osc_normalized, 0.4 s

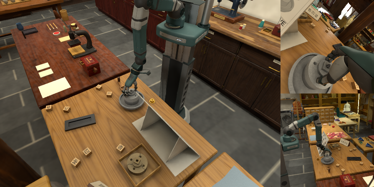R 519 -22 99, 1 3 -100, 99 -13 0, 66, tips 15 6 125, 22 87 126, 4 87 125. Base. Camera 1170 599 958, -55 -46 -70, -63 78 -1

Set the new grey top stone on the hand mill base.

[-0.015, -0.013, 0.142, 0.000, -0.023, -0.006, -0.39, -0.001, 0.020, 0.000, -0.001, -0.010, 0.000, 0.003, -0.004, -0.001, 0.000, 0.000, 0.000]
